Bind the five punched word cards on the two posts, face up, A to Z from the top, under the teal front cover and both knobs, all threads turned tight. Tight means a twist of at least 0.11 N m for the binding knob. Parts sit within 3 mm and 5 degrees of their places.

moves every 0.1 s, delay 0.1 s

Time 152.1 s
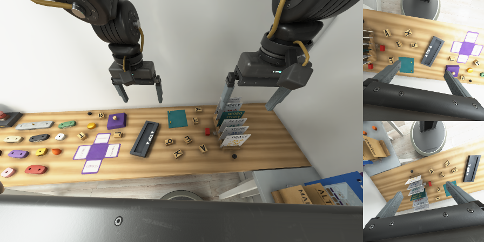C553 R543560305500600500400500503110e605488292 L468576327500600500400500503110e413485301

hold
B496500494
B487500479
B477501461
R503499495 L503498496 B471501450
B472501453
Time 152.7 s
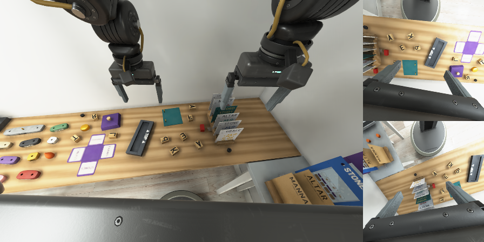C553 R544560305500600500400500503110e605488294 L468576327500600499400500503110e412485300

R501499498 B480501467
B492500486
L494503506
hold
hold
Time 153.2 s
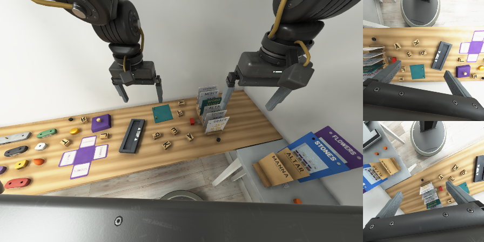C553 R544560305500600500400500503110e606488291 L468576327500600500400500503110e413485301

R502499496
hold
hold
hold
hold
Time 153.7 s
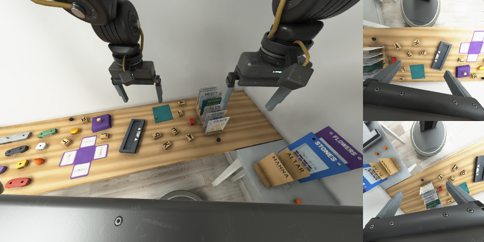C553 R543560305500600500400500503110e605488292 L468575328500600500400500503110e413485301

hold
R501500499500501500494 L501499498500496500500
R501504505498505501500e502501500 L501499499500477500500
R501509512497510503486e505502499 L500500500500456500500
R502513519495514504500e507505500 L499501501500445500500
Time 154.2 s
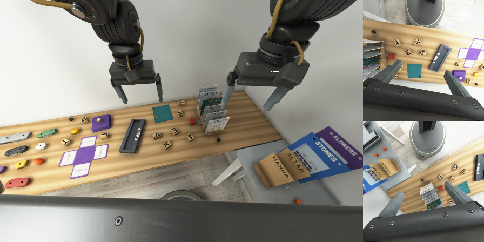C553 R544561307499600498400499508097e605488292 L468575328500600500402500481110e412486302

R503515521495516504491e507507503 L500501501500443500500
R503515521495517505500e508512507 L500500500500442500500
R503515520495517505491 L500499500500443500500
R503515521494517505500 L500500500500442500500
R502515522494517505492 L500500500500442500500
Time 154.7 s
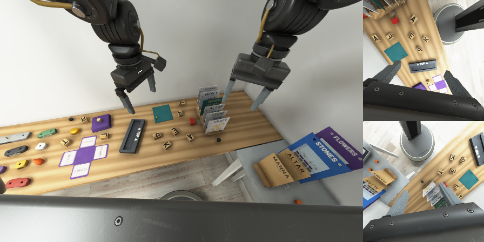C553 R545569317489599490407493536077e609493295 L468576328500600500465500406110e411488304

R502515522495517505500 L500500500500442500500e499503502
R502515522495517505491 L500501501500445500500
R502515521495517504500 L501506506500460500500
R502515522495517504492 L501513513500475500500
R502515522494517505500 L501519519500483500500
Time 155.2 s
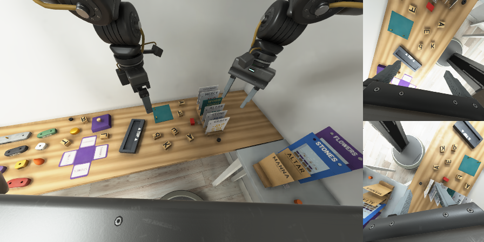C553 R546577328477596486424491564054e613504301 L468577329500600500551500414110e411491306

R502515523494517505491 L501522523500483500500
R502515522495517505500 L501523523500482500500
R502514522495517505491 L502523523500481500500
R502514521495517505500 L502522523500482500500
R502514522495517504486 L501522523500482500500
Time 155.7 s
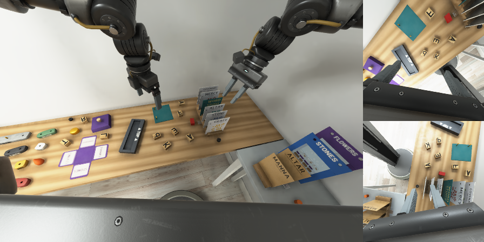C553 R547585340464592485448493585034e617514305 L469589341500600499576499434110e414500314

R502515523495517504500 L501523524501481500500e510516512
R502516523495517505500 L502523523501481500500
R502525519495515505500 L502522523501482500500
R502534516496512504500 L502522523500482500500
R501538509498507502500 L502522523500481500500
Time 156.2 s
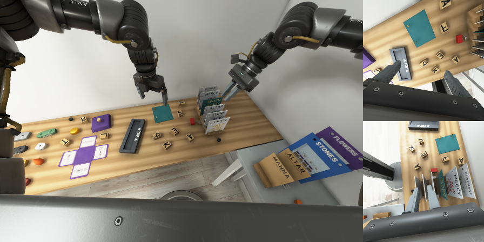C553 R548595351452587488474499597020e619525308 L469601353500600500593500463110e419509321

R500534504 L501522523500481500500
R500520500 L501522523501482500500
R500507499 L501522523501482500500
L501523523501482500500
L502523523500482500500
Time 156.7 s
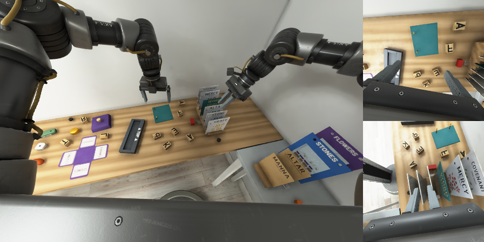C553 R548607353451587489478500598020e620534310 L470612365500600499600500496110e426521326

L502524523500481500500
L502527522501482500500
L501537517501486500500
L500545511501491500500
L500543505
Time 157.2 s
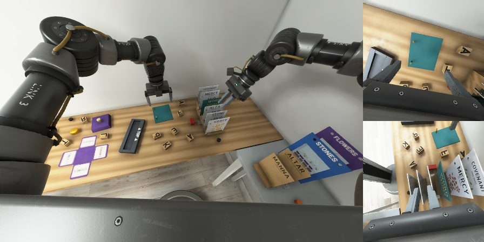C553 R548607353451587489478500598020e620534310 L471628376500600499597500526110e434535331

L500535502
L500521500500500500500
L500508500
L500501500
hold
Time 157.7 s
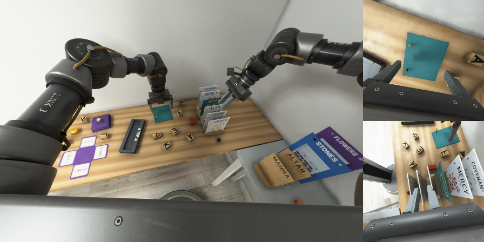C553 R548607353451587489478500598020e620534310 L471641377500600499596500528110e436546332

hold
L500500500
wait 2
R503504495e504499497
R505509491
R505513492
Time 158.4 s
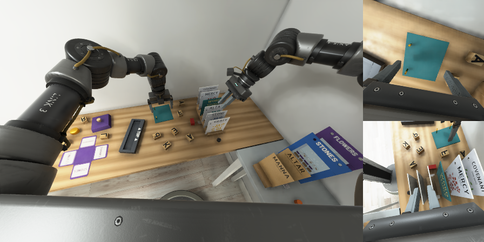C553 R549607352451587489478500598020e621534309 L471641377500600500596500528110e436546332

R504514495
R502514498
R500513500
R499514500500501499500
R500513500 L500500500
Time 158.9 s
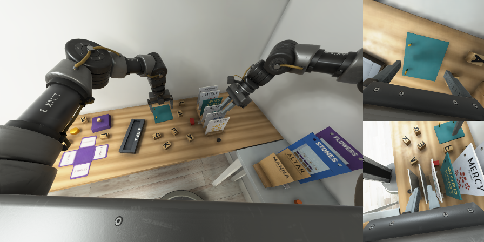C553 R550614350451586489478500598020e623538309 L471641377500600500596500528110e436546332

R500508499
R500503500
hold
hold
hold
R500500500500500500480
